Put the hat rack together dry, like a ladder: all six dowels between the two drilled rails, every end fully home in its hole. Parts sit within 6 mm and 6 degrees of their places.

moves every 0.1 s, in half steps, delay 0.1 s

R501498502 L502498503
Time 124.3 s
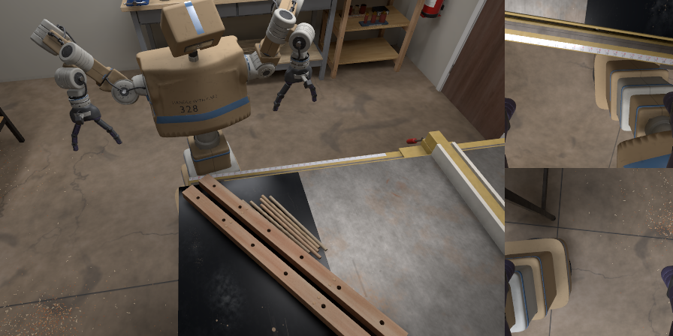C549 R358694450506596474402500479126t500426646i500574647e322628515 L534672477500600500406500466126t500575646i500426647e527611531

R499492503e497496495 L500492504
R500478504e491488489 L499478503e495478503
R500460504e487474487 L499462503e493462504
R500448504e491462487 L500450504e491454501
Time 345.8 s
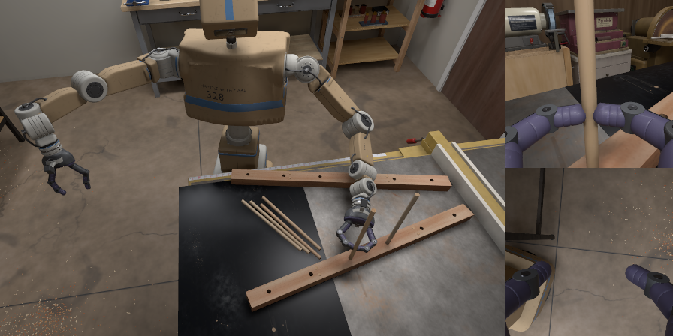C549 R344711414514596474403509478066t500459646i500541647e358653480 L572720360469503405405501531004t500511629i500491630e597703482

L500524504
L500530504
L500534504
L500534504
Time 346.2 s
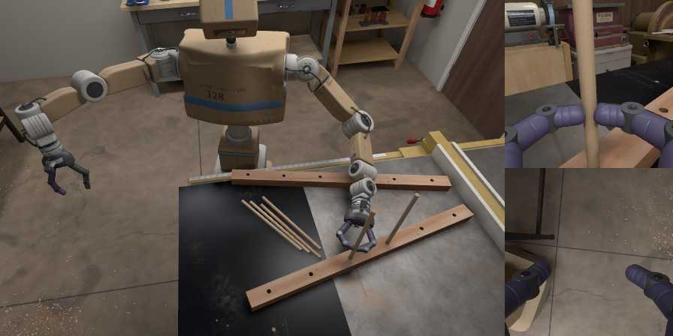C549 R344711414514596474403509478066t500459646i500541647e358653480 L572723360469506405405501531004t500511629i500491630e596704482

L502534506
L502532506
L502530506t500483487i500527478
hold
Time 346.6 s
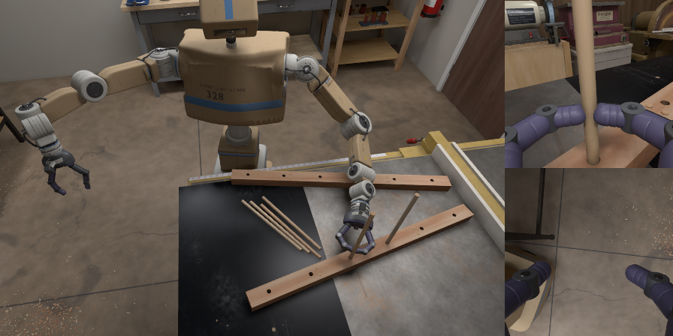C549 R344711414514596474403509478066t500459646i500541647e358653480 L572725360469505405405501531004t500511629i500491630e595705482

hold
hold
L502518503e501496497
L502510503
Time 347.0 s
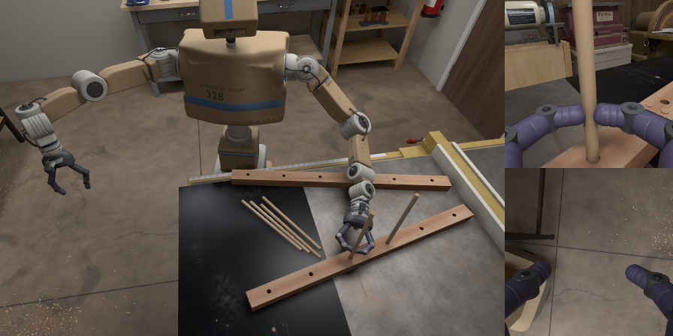C549 R344711414514596474403509478066t500459646i500541647e358653480 L572726360469505405405501531004t500511629i500490630e595705482

L502500503
L500494504
L500492504
hold
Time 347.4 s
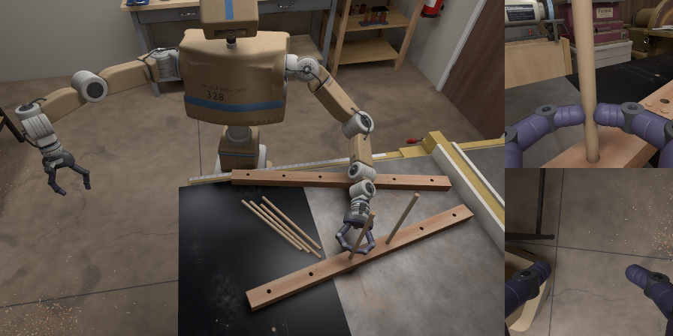C549 R344711413514596475403509478066t500459646i500541647e358653480 L572726360469507405405501531004t500511629i500490630e596704482

hold
L500488504
L502484503
hold
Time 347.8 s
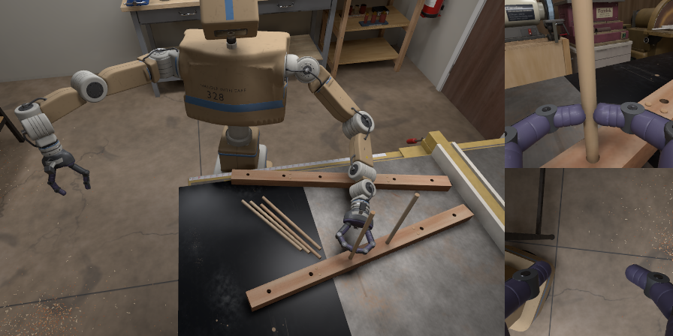C549 R344711413514596474403509478066t500459646i500541647e358653480 L572725361469507405405501531004t500511629i500490630e597704482

hold
hold
hold
L499496503
L499500503
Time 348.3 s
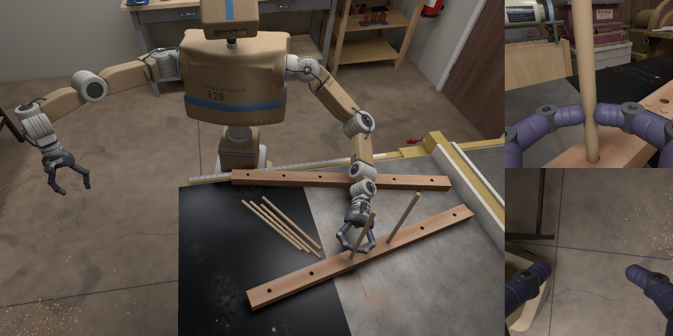C549 R344710413514596474403509478066t500459646i500541647e358653480 L573724361469507405405501531004t500511629i500490630e597703483

L498506504
L498508504
L498510504
L498512504
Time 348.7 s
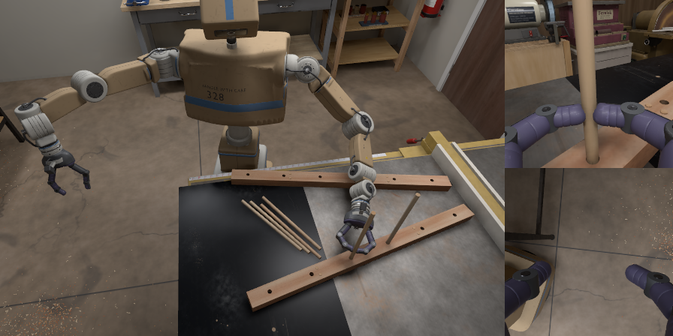C549 R344710414514596474403509478066t500459646i500541647e358653480 L573725360469506405405501531004t500511629i500490630e596704482

L499514503
hold
hold
hold
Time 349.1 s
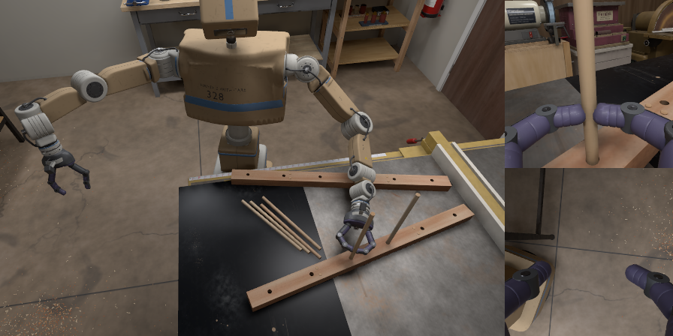C549 R344711414514596474403509478066t500459646i500541647e358653480 L573725360469505405405501531004t500511629i500490630e596704482

L499508506t500491494i500516490
L499502506t500500501i500501500
L500504504t500502500i500498500
L502508506t500504500i500496500
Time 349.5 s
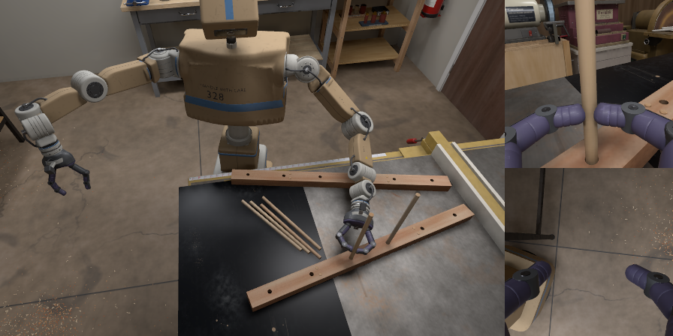C549 R344711414514596475403509478066t500459646i500541647e358653480 L572725360469506405405501531006t500512630i500489631e596704482

L501508509t500509501i500491500
L504500514t500509500i500490500
L508492523t500504500i500494500
L509488532
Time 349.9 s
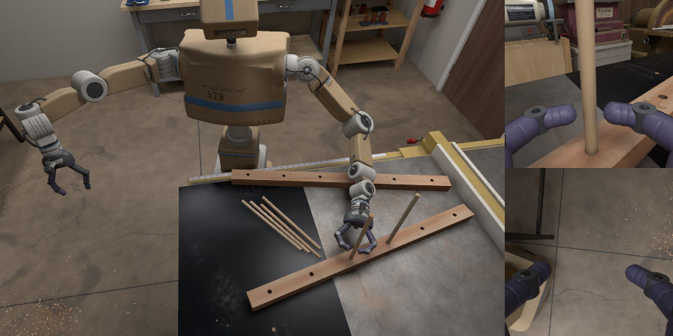C549 R344711413514596475403509478066t500459646i500541647e358653480 L573726362469507405405501531024t500521630i500481631e597704483

L509482537
L511478536
L508480528
L506486517
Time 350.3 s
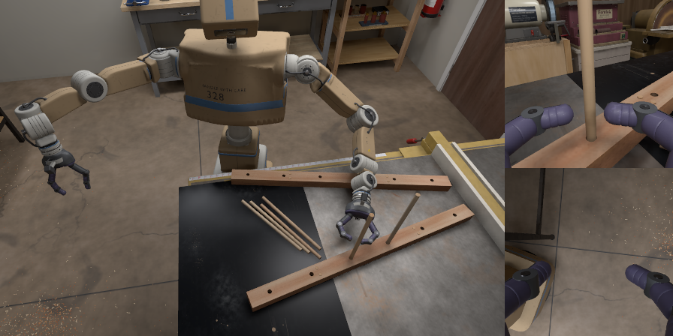C549 R344711414514596474403509478066t500459646i500541647e358653480 L575723369469507405405501531024t500520630i500480630e602702490

hold
hold
hold
L499498506503506498500
L499498510506514494500
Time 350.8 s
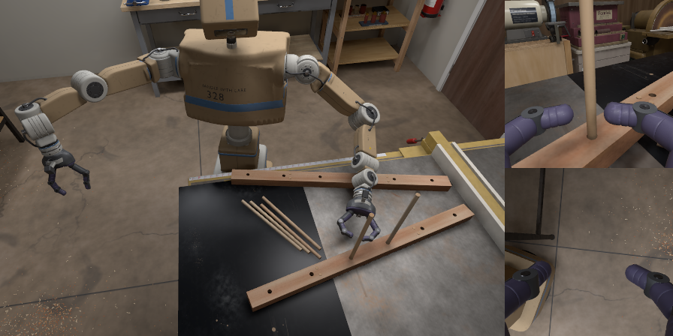C549 R344711414514596474403509478066t500459646i500541647e358653480 L576722370469507405405501531024t500520630i500480630e604701491

L503498515510526486500
L502500518513536480500
L500500522514544474500
L495502522512550471500
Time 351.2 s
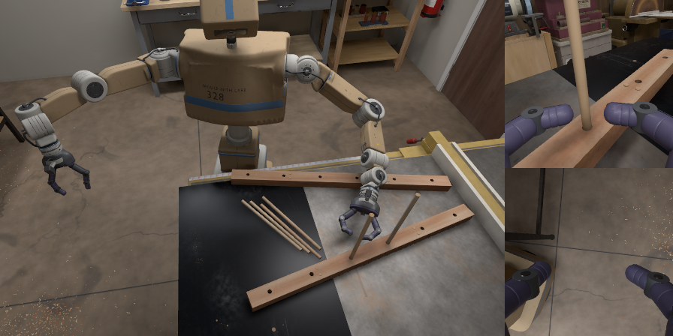C549 R344711414514596474403509478066t500459646i500541647e358653480 L575723372458514411410505543024t500520630i500480630e607694490

L489500524509554466500
L484500522503554465500
L477498520500552462500
L469496518496550460500
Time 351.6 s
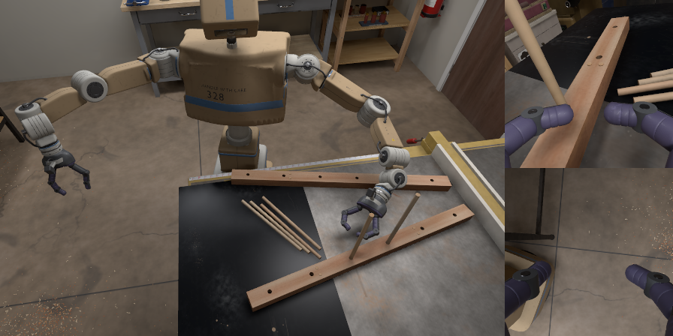C549 R344711414514596474403509478066t500459646i500541647e358653480 L573725377435532431433519572024t500520630i500480630e605684479

L463496517495548458500
L458496515492548455500
L454496513489544453500
L452500514488542451500
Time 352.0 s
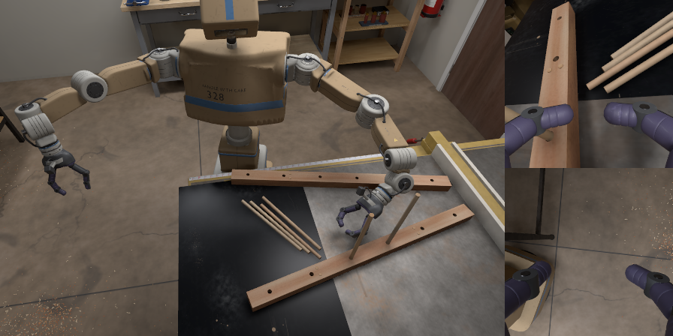C549 R344711413514596474403509478066t500459646i500541647e358653480 L566726381426553458475537590024t500520630i500480630e597672465

L449504514488540451500
L444504512488538448500
L445506514491534449500e465450475
L445506514492532446500e457450473
